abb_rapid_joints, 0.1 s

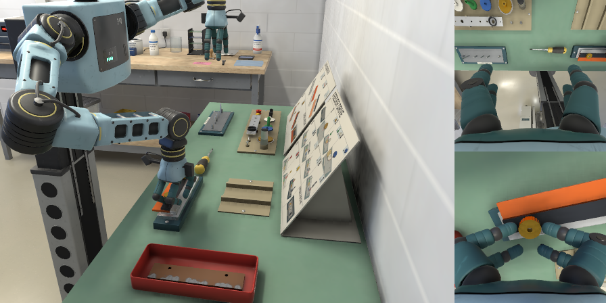R joints 40 63 -70 120 -122 79 158, 359 -237 43, 0 0 -100, 21 98 0, 31, tips 19 -25 109, 19 23 108, -19 18 107, -19 -18 106. L joints 114 58 -91 121 -69 100 -26, 381 199 355, 0 0 -100, 0 -100 0, 112, tips 19 66 131, 19 -66 131, -19 -66 131, -19 66 131. Torso joints 838. Base. Camera 638 -1050 577, -16 90 -41, 98 18 0
T_ROB_R: MoveAbsJ [39.6,63.1,-69.9,119.8,-121.6,78.7,157.8], vmax, fine, tool0;
T_ROB_R: g_MoveTo 31.0;
T_ROB_R: Set_thumb [18.5,-24.5,109.2];
T_ROB_R: Set_index [18.6,22.6,108.4];
T_ROB_R: Set_middle [-18.6,18.2,106.7];
T_ROB_R: Set_ring [-18.6,-18.4,106.4];
T_ROB_L: MoveAbsJ [113.7,58.4,-90.9,120.6,-69.3,100.1,-26.1], vmax, fine, tool0;
T_ROB_L: g_MoveTo 111.7;
T_ROB_L: Set_thumb [18.6,66.1,131.0];
T_ROB_L: Set_index [18.6,-66.1,131.1];
T_ROB_L: Set_middle [-18.6,-66.1,131.1];
T_ROB_L: Set_ring [-18.6,66.1,131.0];
Set_torso [837.7];
Set_base [0.0,0.0,0.0];

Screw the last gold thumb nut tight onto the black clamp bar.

T_ROB_R: MoveAbsJ [39.6,63.1,-69.9,120.0,-121.6,78.7,157.8], vmax, fine, tool0;
T_ROB_R: g_MoveTo 30.6;
T_ROB_R: Set_thumb [18.5,-23.3,109.2];
T_ROB_R: Set_index [18.6,23.1,109.0];
T_ROB_R: Set_middle [-18.6,22.2,108.7];
T_ROB_R: Set_ring [-18.6,-22.4,108.4];
Set_base [0.1,0.0,0.0];
